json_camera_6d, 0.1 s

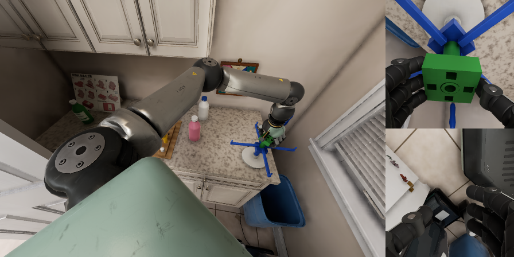R 238 965 619, 0 68 74, -71 -52 47, 40, tips 0 -30 145, 23 28 146, 0 28 146, -23 28 146. L 394 49 675, 25 51 82, -60 -59 54, 52, tips 0 36 144, 23 -34 146, 0 -34 146, -23 -34 146. Base. Head 45 48. Camera 1664, 0 -67 -74
{"right": {"position": [0.238, 0.965, 0.619], "rotation": [-0.702, 0.522, -0.484, -0.712, -0.520, 0.472], "gripper": 0.040, "thumb": [0.000, -0.030, 0.145], "index": [0.023, 0.028, 0.146], "middle": [0.000, 0.028, 0.146], "ring": [-0.023, 0.028, 0.146]}, "left": {"position": [0.394, 0.049, 0.675], "rotation": [-0.762, 0.629, -0.155, -0.597, -0.590, 0.544], "gripper": 0.052, "thumb": [0.000, 0.036, 0.144], "index": [0.023, -0.034, 0.146], "middle": [0.000, -0.034, 0.146], "ring": [-0.023, -0.034, 0.146]}, "base": [0.000, 0.000, 0.000], "head": [0.780, 0.838]}

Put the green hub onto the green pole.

{"right": {"position": [0.238, 0.965, 0.619], "rotation": [-0.702, 0.522, -0.484, -0.712, -0.520, 0.471], "gripper": 0.040, "thumb": [0.000, -0.030, 0.145], "index": [0.023, 0.028, 0.146], "middle": [0.000, 0.028, 0.146], "ring": [-0.023, 0.028, 0.146]}, "left": {"position": [0.394, 0.051, 0.675], "rotation": [-0.762, 0.629, -0.154, -0.597, -0.590, 0.543], "gripper": 0.039, "thumb": [0.000, 0.037, 0.144], "index": [0.023, -0.034, 0.147], "middle": [0.000, -0.034, 0.147], "ring": [-0.023, -0.034, 0.147]}, "base": [0.000, 0.000, 0.000], "head": [0.778, 0.838]}
